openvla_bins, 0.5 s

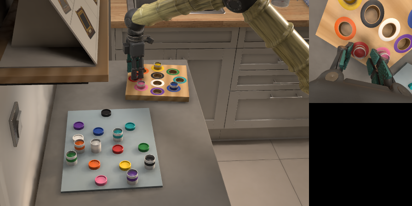R -80 -131 1803, -3 82 56, 32 54 -78, 49. Camera 1833, 3 -83 -56

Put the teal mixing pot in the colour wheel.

121 150 62 128 128 128 113
